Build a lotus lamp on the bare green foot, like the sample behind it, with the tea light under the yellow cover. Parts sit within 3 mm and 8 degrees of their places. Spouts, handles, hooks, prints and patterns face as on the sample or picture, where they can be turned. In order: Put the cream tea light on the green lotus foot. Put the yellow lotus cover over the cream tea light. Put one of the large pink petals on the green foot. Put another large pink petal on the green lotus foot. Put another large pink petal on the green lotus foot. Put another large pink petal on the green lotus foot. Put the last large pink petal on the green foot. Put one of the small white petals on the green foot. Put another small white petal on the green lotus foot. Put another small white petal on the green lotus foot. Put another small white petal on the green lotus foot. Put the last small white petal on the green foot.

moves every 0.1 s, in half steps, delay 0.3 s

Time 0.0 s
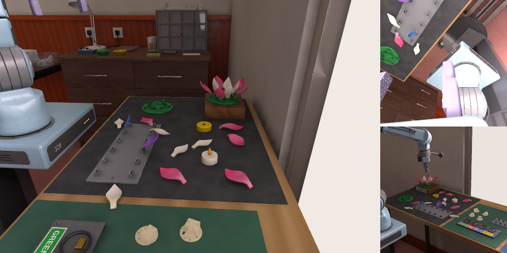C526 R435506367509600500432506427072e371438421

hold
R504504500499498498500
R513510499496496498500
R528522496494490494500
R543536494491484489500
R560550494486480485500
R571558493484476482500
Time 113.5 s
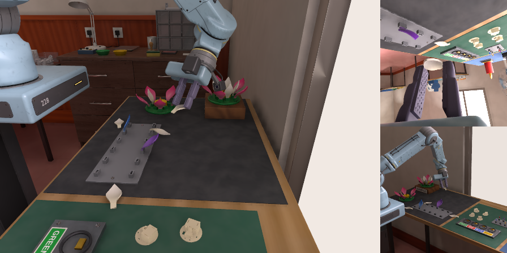C526 R497551377465579450583501444021e458456382

R500486500
hold
hold
hold
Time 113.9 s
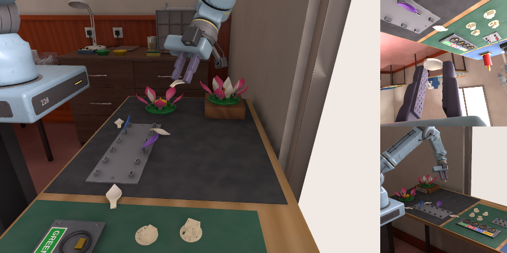C526 R497538377465579449582501443021e454448383

hold
R499500503500496500500
R500502504502492499500
R500504507505484497500
R499508510507476496500
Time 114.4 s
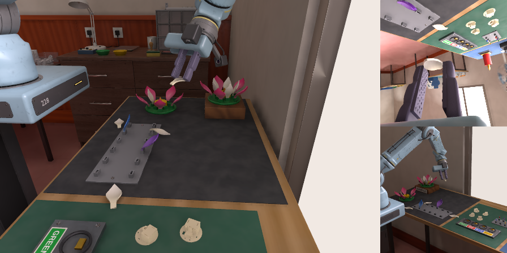C526 R497538377465579449583501444021e453448383

R498508515507470496500
R498508520508464495500
R497510518510462496500
R495510519510464496500e483488484
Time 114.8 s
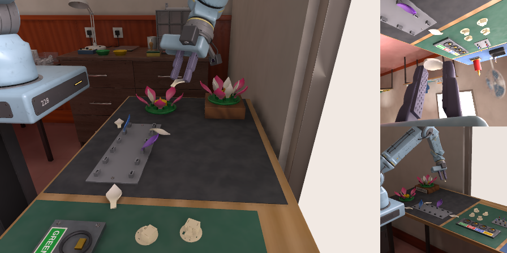C526 R497539379474581448590501456021e452446383

R498510520511464498500
R498510520511462498500
R497510521511462498500
R497508521512464500500
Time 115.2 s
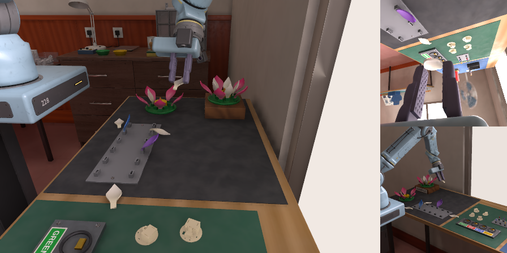C526 R497541383491585449598500482021e449443381

R497508521510464501500
R497510521510464501500
R497510521511464503500e488500477
R497508521511462503500
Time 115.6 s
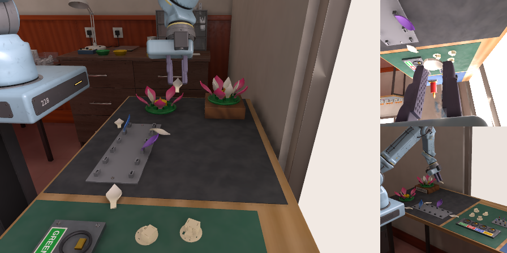C526 R496543388505589455599500510021e445440379

R495508522511462503500
R495508522509464504500
R494508520510464505500
R495508522510464505500
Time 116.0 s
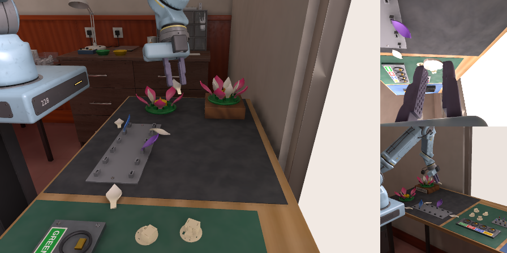C526 R495545393515593465593499537021e443440375

R493508523509464506500
R493508523509462506500e496510479
R494508520509462506500e496512479
R494508520507464507500e498512482
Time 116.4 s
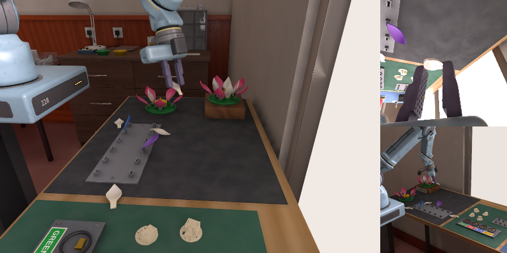C526 R494546397519595477579499561021e441440372

R493508523507464507500
R492508521507464507500
R489508521506464510500
R490508522505462511500
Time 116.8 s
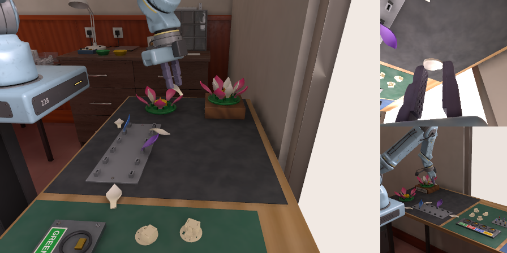C526 R493548402519597488559498580021e440442368

R492506521504462510500
R492506521504462510500
R492508521505464511500
R491508520505464511500e510522489
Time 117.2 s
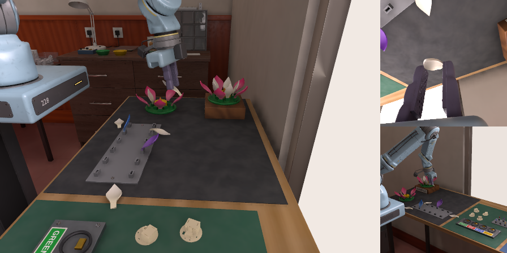C526 R491550407514599497535498594021e441444365

R491506520502462511500e512520493
R489506521499462510500e513518499
R491506520499464510500
R491506520500464512500
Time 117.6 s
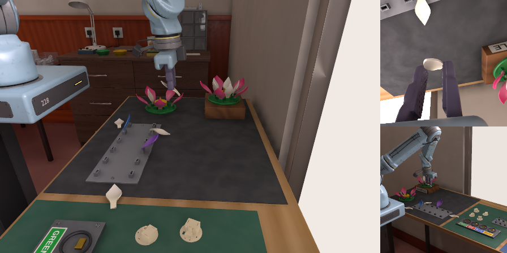C526 R489551411507600503508497600021e442448364

R491504520500464512500
R491506520499464510500
R492506517496464509500
R492506517495462510500
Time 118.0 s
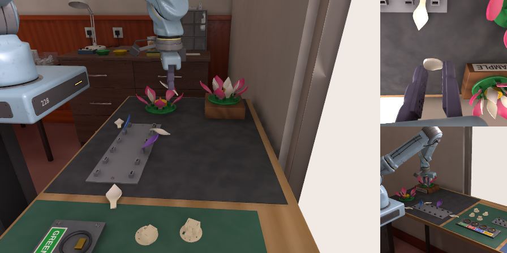C526 R487552416498600503480497598021e446452364

R490504518495462510500
R490504518496464509500e519510519
R492506517496464509500e520510521
R492506517494462509500e520508528
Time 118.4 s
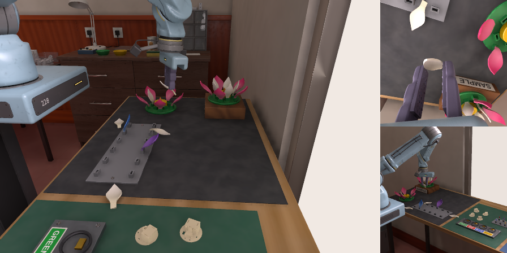C526 R485554420490600499454497589021e450453368

R492506517493462507500
R492506517493464507500
R493506516491464508500
R494506518491464508500
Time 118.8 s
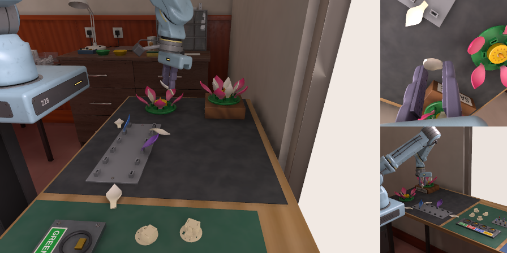C526 R483555423485599491432496573021e454455373

R493506516492464505500
R493506516492462505500
R493506516492462505500e514502534
R494506518490462504500
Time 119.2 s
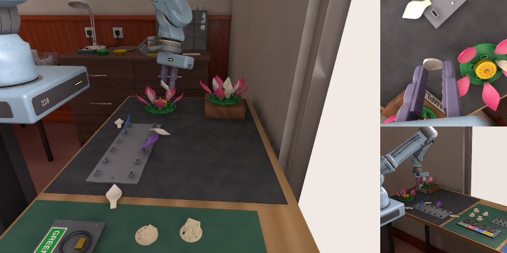C526 R481556427484597481415496552021e457455381

R493508516490464504500
R494508518489464502500
R496508517489464502500
R496508517489464502500
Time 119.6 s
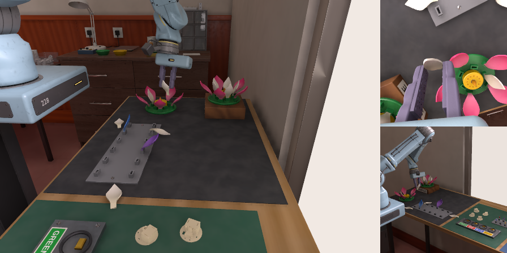C526 R480558430487595470404495526021e460455389

R496510517488464500500
R497510518488462500500e507502542
R495510519490462499500e507504538
R496512517489464497500
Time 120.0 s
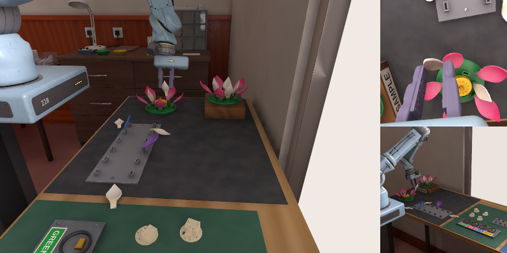C526 R479560434496592460400495500021e462454399

R496514517491464496500
R498514520491464496500
R497516518491464496500
R497518518491464496500
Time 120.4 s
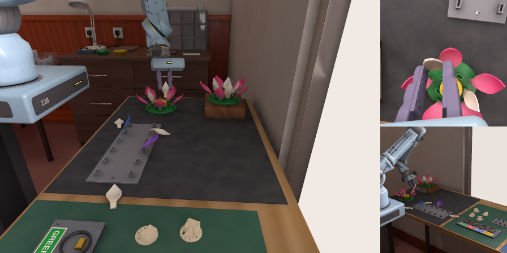C526 R478563438511588453405495469021e464455411

R497518518492466495500
R499516517492472495500e505512530
R500510512495480496500e504510521
R500506504498488497500
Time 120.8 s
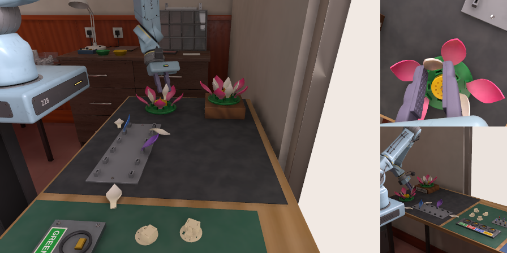C526 R478566442524584452415495448021e464456418

R499504503
hold
R500500500
hold
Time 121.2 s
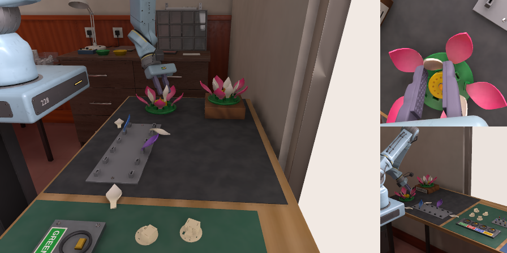C526 R477568444533582453422495437021e465457424

R500500500
R499508503499498503500
R499516506
R500520504
R501520502
R500516500
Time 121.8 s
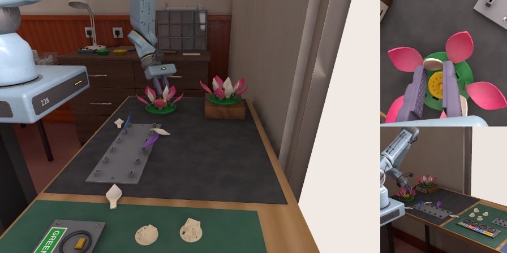C526 R477569444533582453423495437021e465458424

R500512500
R500512500
R500514500
R498516501
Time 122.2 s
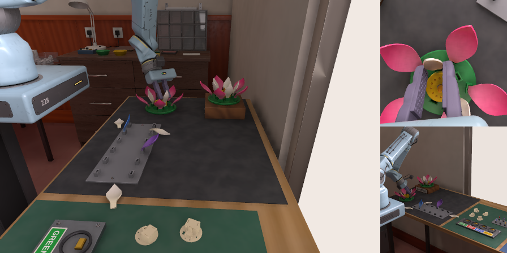C526 R477573445532582453423494436021e467461426

R498516501
hold
R497512499
hold
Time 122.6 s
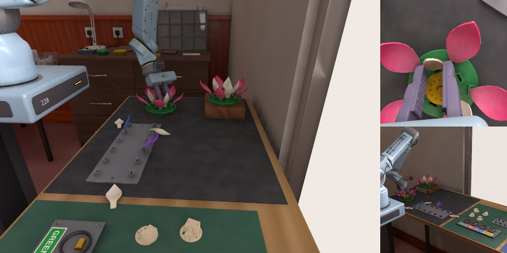C526 R477575445533582453423495437021e468463427

hold
R497506499
R497502499500500504510
R496500498
R495498496502500503506
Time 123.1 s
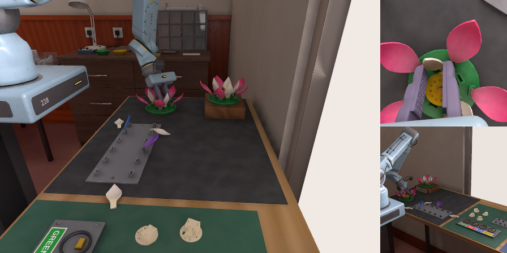C526 R478575445534582453423495437021e468464427

R495496496501500502500
hold
R497500499500500500503
hold
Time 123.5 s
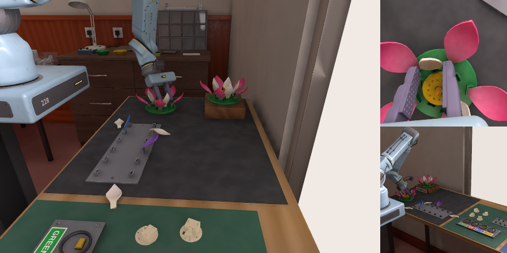C526 R477575444532583454423494437029e468463426

R499500498
hold
hold
hold
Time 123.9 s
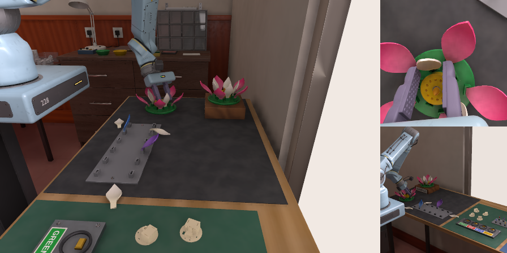C526 R476575444532583454423494437031e468463426

hold
R500490500
R500476500e493482488
R500456496504498502500
R502442487510494508500
R506440472516490514500
R510448459522488520500
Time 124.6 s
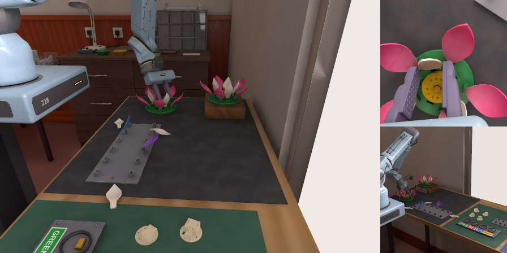C526 R476573444532583454423494437031e467461425

R512466455524486523500
R512482455522486524503e472482395
R512492455523486526500
R511498453525486525500
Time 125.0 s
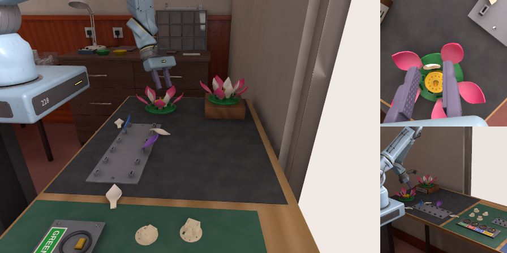C526 R477560439526590465428494431031e460448409

R511500453523486526500
R511502453521486527500
R511506453521488527500
R511510453521486527500
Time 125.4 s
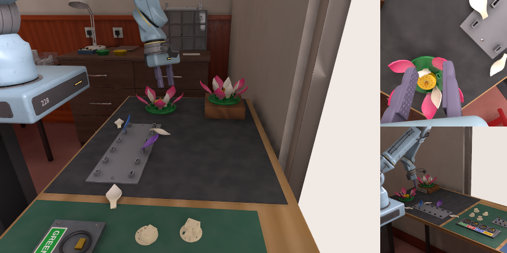C526 R480558429512598484437495423034e454446388

R510516451520486528500
R509520454520486528500
R508526453521486530500
R510530451519486531500
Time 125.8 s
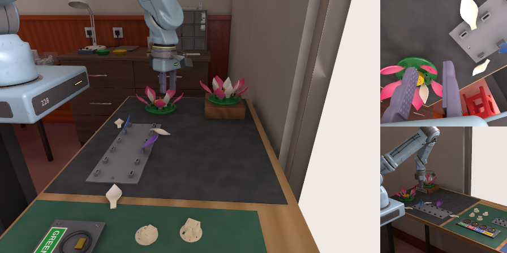C526 R482559419493600500446496416034e450453370

R508536453518486529500e512574467
R508540455515486528500e514570477
R507540458513488525500e517564489
R508536467510490520500
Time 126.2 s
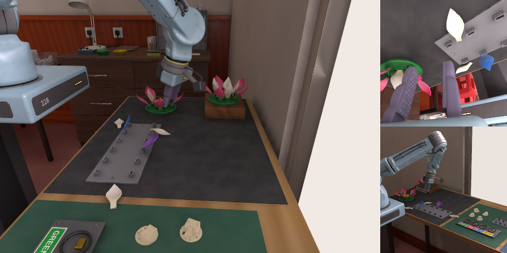C526 R484564408472595513455498411034e451466359

R504526476507494515500
R502518485504496510500
R500508493500498504500
hold
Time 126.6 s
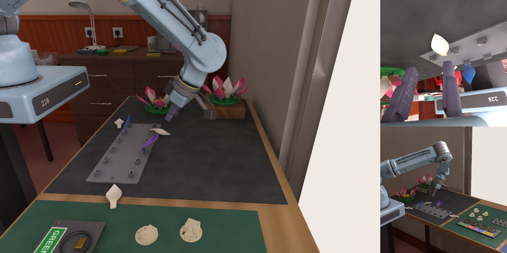C526 R486572400453587519463500407034e454479355

R501500502500500500500
R501500502
R500500500
R494502501500498500500
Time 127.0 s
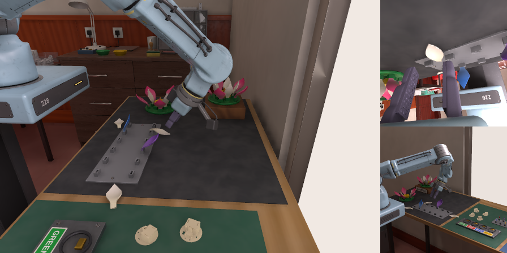C526 R486575397449584519465500406034e455483356

R486508504500494500500
R474516511500490500500
R466522514500486500500
R468528513500488500500
R479530508500492500500
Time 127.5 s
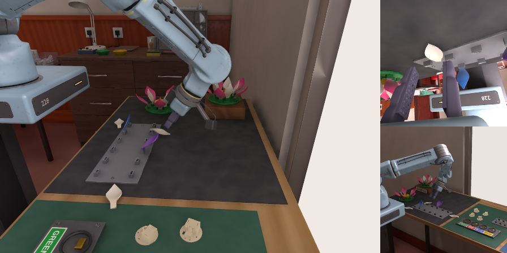C526 R485575398449584518467500406034e455483356

R489524505
R497516502
R500508500
hold
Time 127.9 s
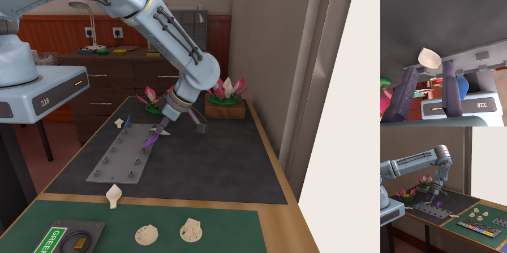C526 R478582401447584514475500403034e456485357

hold
R500500500500500500479
hold
hold
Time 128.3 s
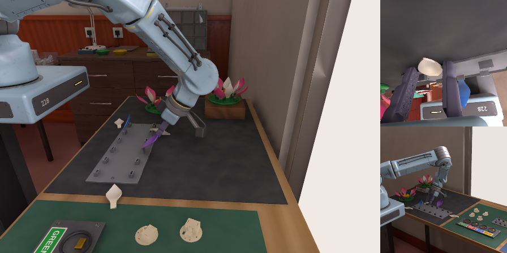C526 R478583401447584514475500403034e457486357

hold
hold
hold
hold
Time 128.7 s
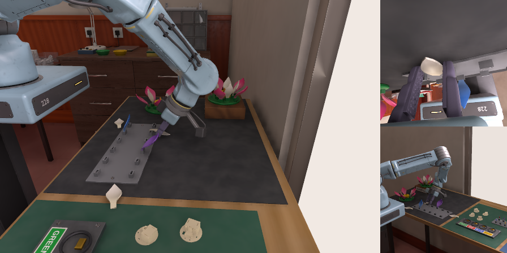C526 R478583401447584514475500403024e457486357

hold
R500490500
R499478503499502498500
R499466510497508492500e485474488
R497460518496516486500
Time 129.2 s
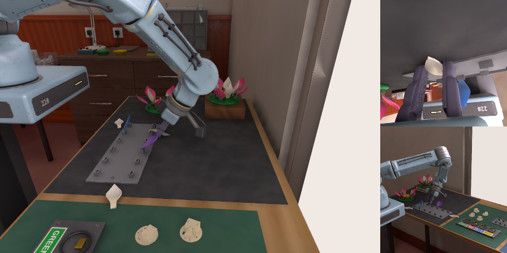C526 R478583401447584514475500403021e457486357

R498456523494524483500
R498456527492526479500
R497456530491528477500
R496460528490528480500
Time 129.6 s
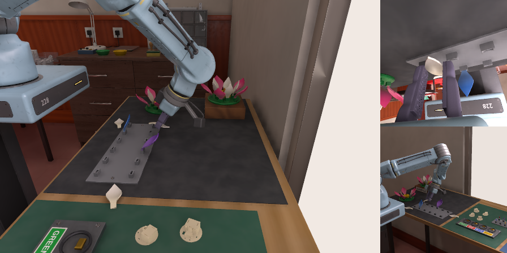C526 R478576403453587515469500405021e454480355

R496462528488528481500
R497466530487528480500
R498470527486528481500
R497474525484528482500
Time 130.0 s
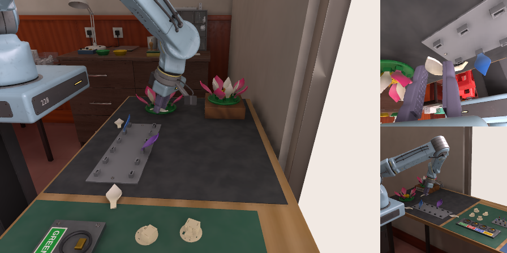C526 R477567409470594517450500413021e449468354

R497480525484528482500e499448548
R495484526482528483500e502452553
R497488525482530486500e506454562
R497488525482530486500e508458570
